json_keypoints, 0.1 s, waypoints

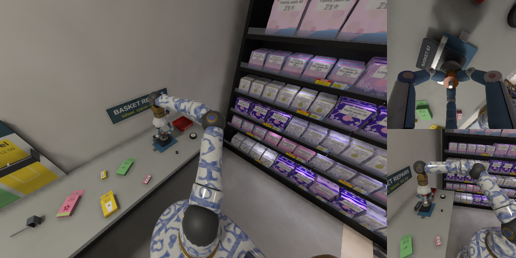R 551 -193 83, 1 -1 -100, -100 7 -1, 21, tips 0 -21 132, 16 8 133, -15 8 132. Base. Camera 0 92 651, 53 -53 -66, -71 -71 0
{"arm": {"points": [550.7, -192.5, 203.1, 571.9, -194.7, 83.2, 530.8, -191.9, 82.9], "thumb": [0.0, -20.5, 132.4], "index": [15.9, 8.0, 132.7], "middle": [-15.4, 8.3, 131.9]}, "base": [0.0, 0.0, 0.000]}

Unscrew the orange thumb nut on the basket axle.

{"arm": {"points": [551.1, -192.5, 203.1, 572.8, -197.4, 83.2, 530.5, -189.2, 83.0], "thumb": [0.0, -21.2, 132.2], "index": [16.9, 9.0, 132.7], "middle": [-16.4, 9.3, 131.9]}, "base": [-0.1, 0.2, 0.000]}
